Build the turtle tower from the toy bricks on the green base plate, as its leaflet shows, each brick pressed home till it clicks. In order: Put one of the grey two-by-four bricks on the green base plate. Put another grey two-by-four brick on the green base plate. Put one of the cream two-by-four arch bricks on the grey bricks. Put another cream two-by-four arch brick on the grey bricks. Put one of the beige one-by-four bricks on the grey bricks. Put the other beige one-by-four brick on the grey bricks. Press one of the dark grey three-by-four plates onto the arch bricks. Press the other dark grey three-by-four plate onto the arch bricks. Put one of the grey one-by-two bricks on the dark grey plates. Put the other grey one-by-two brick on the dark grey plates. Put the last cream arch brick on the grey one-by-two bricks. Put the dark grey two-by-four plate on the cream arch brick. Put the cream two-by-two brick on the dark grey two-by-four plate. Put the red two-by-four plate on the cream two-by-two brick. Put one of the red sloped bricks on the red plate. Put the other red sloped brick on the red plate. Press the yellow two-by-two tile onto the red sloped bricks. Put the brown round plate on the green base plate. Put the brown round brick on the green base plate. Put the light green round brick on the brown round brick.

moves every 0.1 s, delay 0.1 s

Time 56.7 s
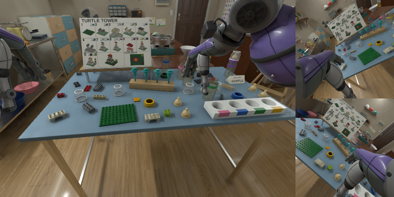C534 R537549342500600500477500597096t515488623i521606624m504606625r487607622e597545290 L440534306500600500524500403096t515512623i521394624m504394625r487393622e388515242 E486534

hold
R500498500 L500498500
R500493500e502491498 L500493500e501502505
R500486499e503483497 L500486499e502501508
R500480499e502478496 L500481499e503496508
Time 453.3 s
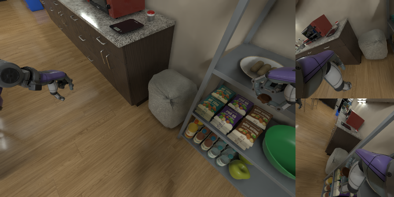C552 R585579307500600500466500594016t516524607i517565608m506545563r490543555e626539217 L416607338501600500474500404027t514482624i515424625m507457574r490459566e386567245 E500552

B518532586
B518532585
B518533587
B518533587
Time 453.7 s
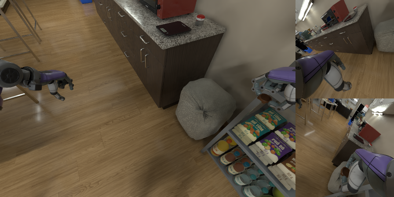C552 R585579307500600500466500594016t516524607i517565608m506545563r490543555e623539223 L416606339501600500474500404027t514482624i515424625m507457574r490459566e383567242 E500552

B517531583
B516530579
B516529576
B516528574
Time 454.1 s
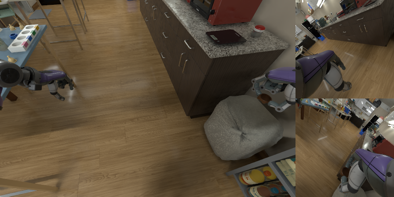C552 R586579307500600500466500594016t516524607i517565608m506545563r490543555e624539222 L416607339501600500474500404027t514482624i515424625m507457574r490459566e384567242 E500552

B515526570
B514524565
B513522559
B511519551
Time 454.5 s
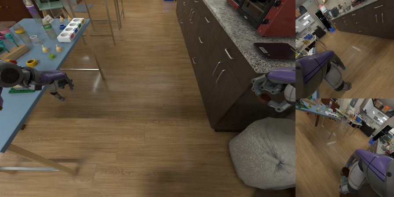C552 R586579307501600500466500594016t516524607i517565608m506545563r490543555e625539221 L416607339501600500474500404027t514482624i515424625m507457574r490459566e385567243 E500552

B510516545
B508513538
B507511530
B505508522
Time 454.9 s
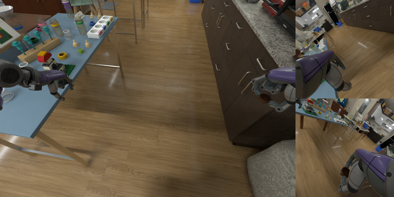C552 R586579307501600500466500594016t516524607i517565608m506545563r490543555e625539219 L416607339501600500474500404027t514482624i515424625m507457574r490459566e386567244 E500552

B504505514
B502502507
B502500505
B503498510
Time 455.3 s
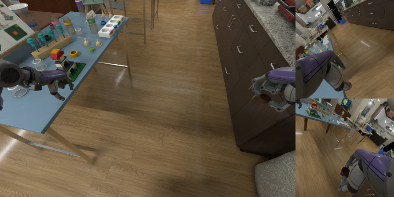C552 R586579307501600500466500594016t516524607i517565608m506545563r490543555e626539218 L416607339501600500474500404027t514482624i515424625m507457574r490459566e387567245 E500552

B506496518
B509494527
B513492535
B516490542
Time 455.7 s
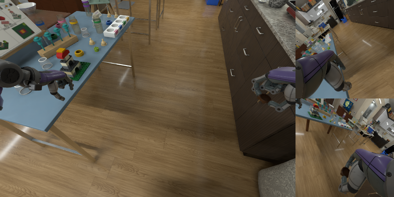C552 R586579307500600501466500594016t516524607i517565608m506545563r490543555e626539220 L416607339501600500474500404027t514482624i515424625m507457574r490459566e387567244 E500552

B518489548
B520487556
B522486562
B524485567
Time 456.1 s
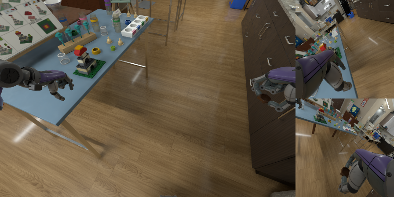C552 R586579307501600500466500594016t516524607i517565608m506545563r490543555e627539222 L416607339501600500474500404027t514482624i515424625m507457574r490459566e387567243 E500552

B526485571
B528484577
B530483580
B531482582
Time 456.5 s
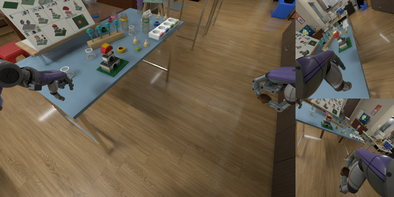C552 R586579307500600500466500594016t516524607i517565608m506545563r490543555e627539223 L416607339501600500474500404027t514482624i515424625m507457574r490459566e387567243 E500552

B531482584
B531482585
B532481588
B532481587
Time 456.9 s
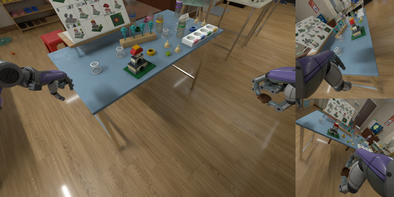C552 R586579307501600500466500594016t516524607i517565608m506545563r490543555e626539218 L416607339501600500474500404027t514482624i515424625m507457574r490459566e387567245 E500552

B531482583
B530483581
B529483579
B528484576
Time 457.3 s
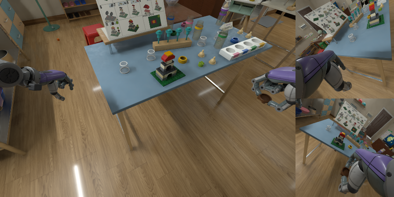C552 R586579307500600500466500594016t516524607i517565608m506545563r490543555e626539218 L416607339501600500474500404027t514482624i515424625m507457574r490459566e387567245 E500552

B527484573
B524485567
B522486561
B520488556
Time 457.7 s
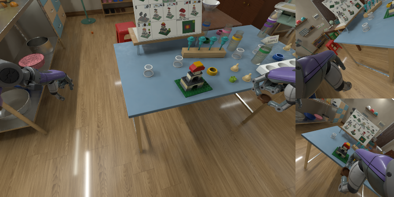C552 R586579307500600500466500594016t516524607i517565608m506545563r490543555e626539221 L416607338501600500474500404027t514482624i515424625m507457574r490459566e386567243 E500552

B518489549
B515491541
B512492534
B510493528
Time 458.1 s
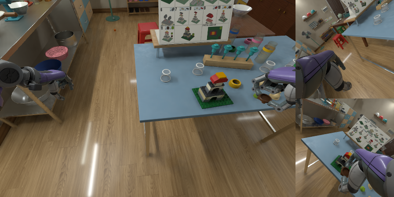C552 R586579307500600500466500594016t516524607i517565608m506545563r490543555e626539217 L416607338501600500474500404027t514482624i515424625m507457574r490459566e387567245 E500552

B507495520
B504498511
hold
hold
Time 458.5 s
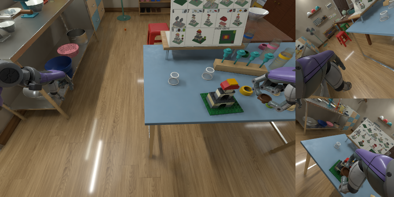C552 R586579307500600500466500594016t516524607i517565608m506545563r490543555e626539217 L416607338501600500474500404027t514482624i515424625m507457574r490459566e387567245 E500552

hold
hold
hold
hold
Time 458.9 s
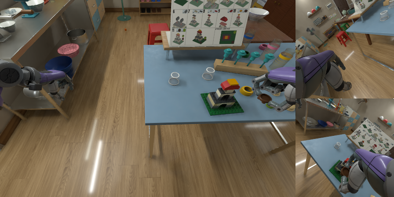C552 R586579307500600500466500594016t516524607i517565608m506545563r490543555e626539217 L416607339501600500474500404027t514482624i515424625m507457574r490459566e387567245 E500552

R490501503500499500500
R479503508500498500500
R464505514500496500500
R453507518500495500500
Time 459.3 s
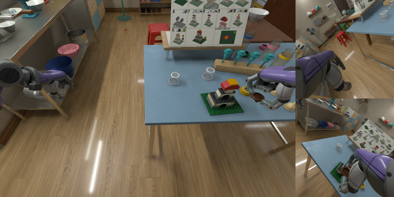C552 R578580310500600500464500593016t516524607i517565608m506545563r490543555e626534225 L416607339501600500474500404027t514482624i515424625m507457574r490459566e387567245 E500552

R445508520500494500500e493470556 Le500500500
R443508521500494500500
R442509521500494501500
R443509522501494501500
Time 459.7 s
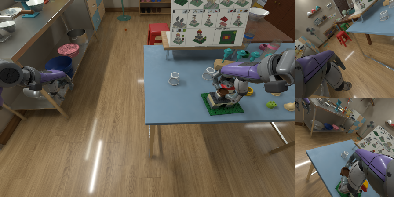C552 R551584320501600500455501589016t516524607i517565608m506545563r490543555e622522250 L416607339500600500474500404027t514482624i515424625m507457574r490459566e387567245 E500552

R446518520501494501500
R452528518501495501500e469500552
R464541514500495501500t499503499i502490495
R476552509500494500500
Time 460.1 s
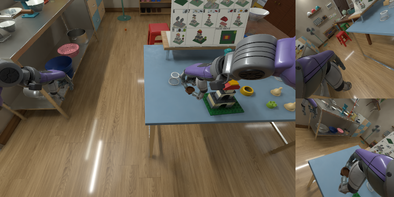C552 R534594326500600500449501586016t516524607i517565608m506545563r490543555e609522271 L416606338501600500474500404027t514482624i515424625m507457574r490459566e387567245 E500552

R488559505501494500500
R497559502501494501500
R501556500501495501500e492530506
R502546500501497500500
